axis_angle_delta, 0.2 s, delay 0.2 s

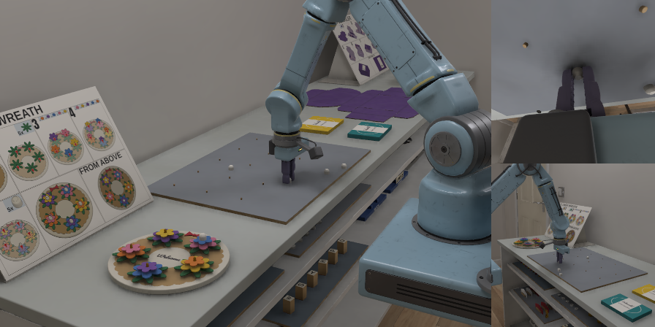R 486 -107 23, -1 0 -100, -5 -100 0, 12. Base. Camera -142 1138 563, 48 -81 -34, -86 -51 -3

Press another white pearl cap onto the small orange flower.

position: 0.0 0.3 1.7; gripper: 0.0
base: 0.0 0.0 0.0
